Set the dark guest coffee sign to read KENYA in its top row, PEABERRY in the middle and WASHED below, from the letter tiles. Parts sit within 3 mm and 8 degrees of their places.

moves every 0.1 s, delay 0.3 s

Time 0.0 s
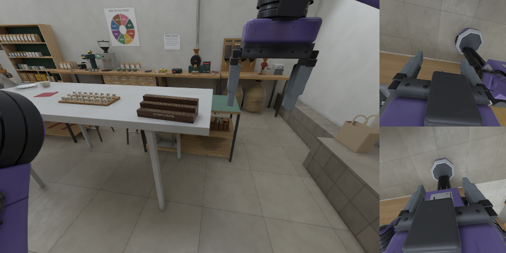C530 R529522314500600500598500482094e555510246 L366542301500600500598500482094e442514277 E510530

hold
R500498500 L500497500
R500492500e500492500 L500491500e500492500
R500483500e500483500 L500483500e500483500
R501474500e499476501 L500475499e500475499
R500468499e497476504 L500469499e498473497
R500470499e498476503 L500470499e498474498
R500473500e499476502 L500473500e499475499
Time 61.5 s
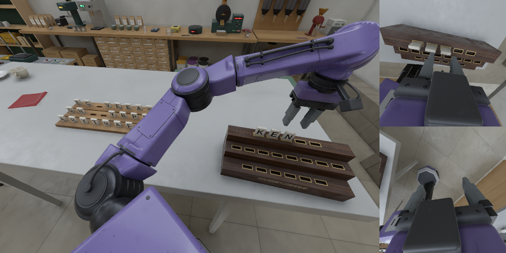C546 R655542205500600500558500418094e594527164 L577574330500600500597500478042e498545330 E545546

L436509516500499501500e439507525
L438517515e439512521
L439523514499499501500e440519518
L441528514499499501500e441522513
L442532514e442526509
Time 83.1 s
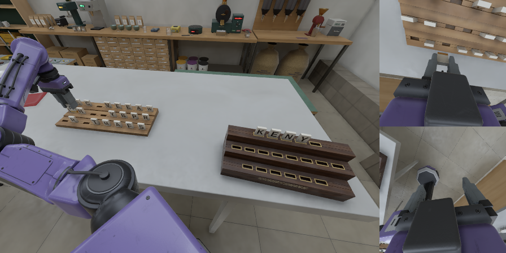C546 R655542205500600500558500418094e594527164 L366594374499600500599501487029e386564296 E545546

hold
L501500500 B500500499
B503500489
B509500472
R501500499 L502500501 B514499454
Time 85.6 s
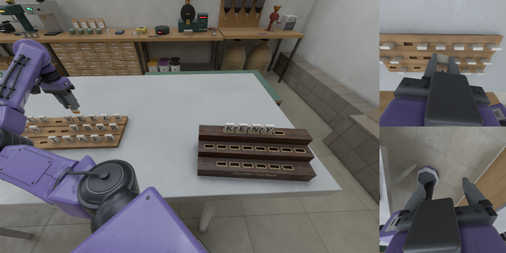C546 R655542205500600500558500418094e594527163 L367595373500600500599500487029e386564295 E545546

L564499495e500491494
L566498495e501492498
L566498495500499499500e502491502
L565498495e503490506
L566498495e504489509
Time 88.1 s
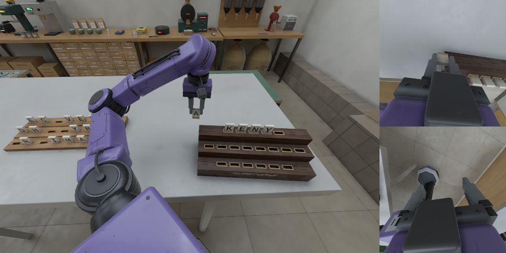C546 R655542205500600500558500418094e594527163 L505587357499600500600501492029e430568345 E545546

L559476483500499499500e550460493
L558477483e550461488
L559480484
L560484483500499498500
L562490483
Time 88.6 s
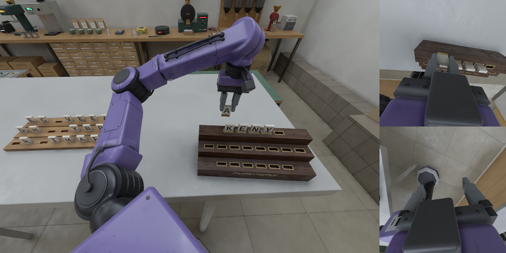C546 R655542205500600500558500418094e594526163 L532576349499600500600501492029e454551346 E545546

L563496483500498499500e560494477
L561506484e559504477
L557516486e553511477
L543526490e537517486
L529531494500499498500
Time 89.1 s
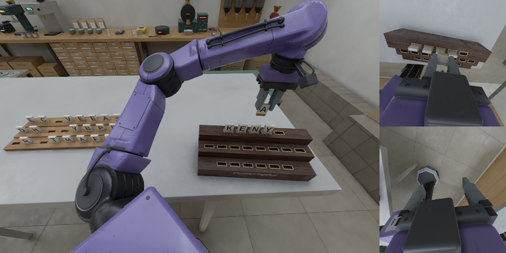C546 R655542205500600500558500418094e594526164 L559570341499600500600501494029e480540338 E545546

L514528498
L505520501
L500510502
hold
L500501500
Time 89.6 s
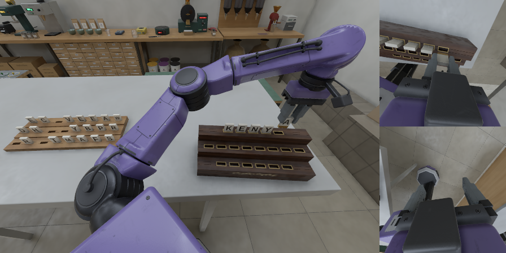C546 R655542205500600500558500418094e594527164 L577580336499600501600501495029e497546332 E545546

hold
hold
hold
hold
hold
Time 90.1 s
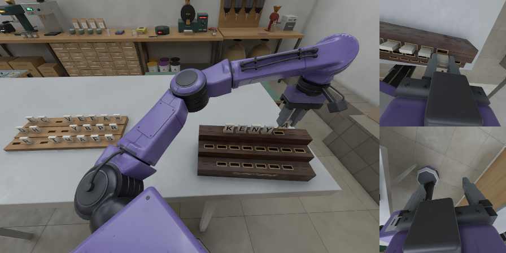C546 R655542205500600500558500418094e594527164 L578583336500600500600500495029e496548332 E545546

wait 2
L500502499
L499505499
L499507500
L499507500
L500506500
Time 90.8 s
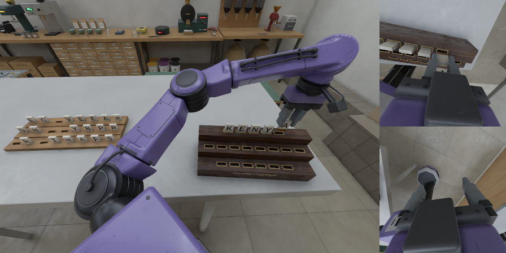C546 R655542205500600500558500418094e594527163 L578583336500600500600500495029e496548332 E545546

L500506500
L500506500
L499506500
L499506500
L500506500
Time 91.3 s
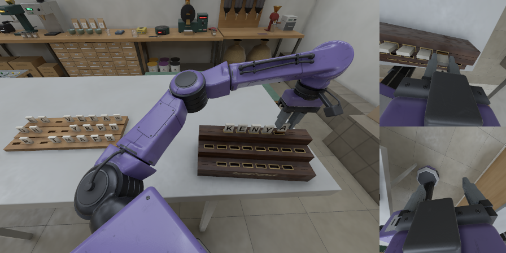C546 R655542205500600500558500418094e594527163 L578586336500600500600500495029e496549333 E545546

L500506500e500507502
L500506500
hold
hold
L500501500500500500510
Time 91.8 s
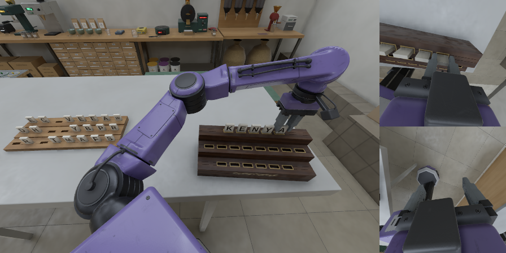C546 R655542205500600500558500418094e594526163 L578589336500600500600500495029e495550334 E545546

L500501500500500500507
hold
hold
hold
L500494500
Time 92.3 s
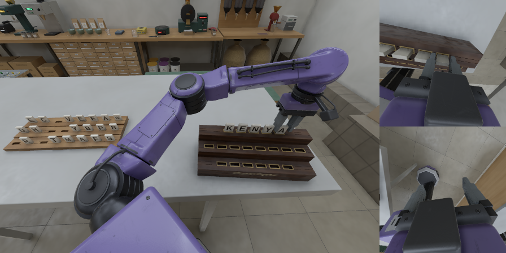C546 R655542205500600500558500418094e594526164 L578589336500600500600500495036e495551334 E545546

L499486500
L497471500
L493457501500500500506e499478491
L481451503500499500500e489477497
L466454505
L451467509
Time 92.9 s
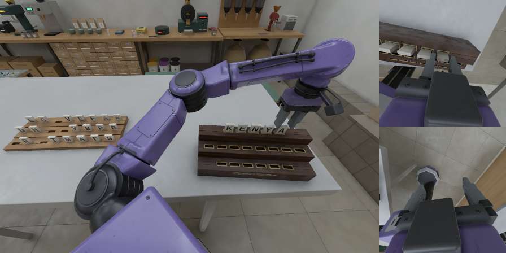C546 R655542205500600500558500418094e594526163 L577583336500600500600500495038e495549333 E545546

L440481512
L435496513499499501500
L433506513
L435515512
L436520511499499501500
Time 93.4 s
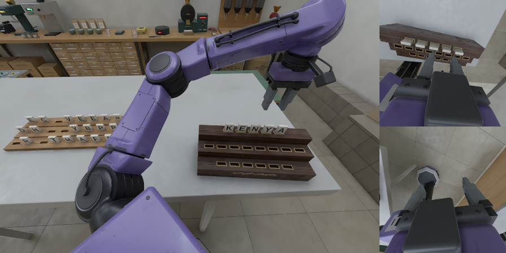C546 R655542205500600500558500418094e594526164 L559567340501600501600499496042e482539337 E545546

L437523510
L437524510500499501500e439524505
L437525511500499501500e441528501
L437526511e442531496
L438526511499499501500
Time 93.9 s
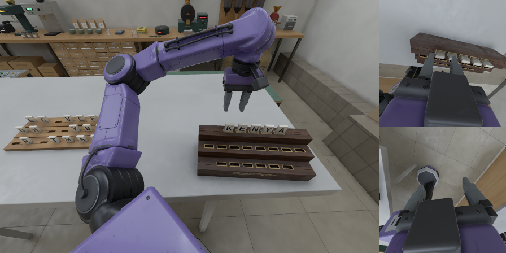C546 R655542205500600500558500418094e594526164 L530574345501600500600499498042e452543344 E545546

L438526511
L438524511500499501500
L437522511500499501500
L436519511
L435516511500499501500
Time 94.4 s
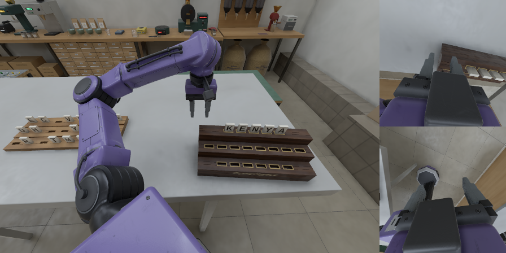C546 R655542205500600500558500418094e594526164 L502585350501600500600499499042e425557341 E545546

L434513511
L434511511e465526462
L434510510499499502500e466516458
L433510507499498502500e468508454
L433509506e470505451
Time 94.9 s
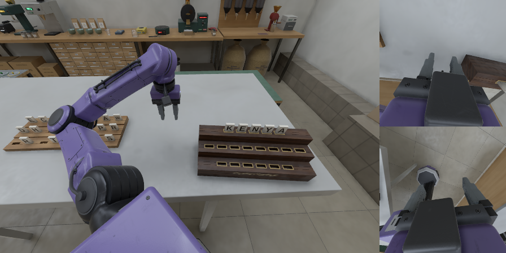C546 R655542205500600500558500418094e594526164 L473592355502600500600498500042e405574328 E545546

L432508505e475503452
L432508505e479500453
L432508506500499501500e483499456
L432508506e487496460
L432507506e490495464
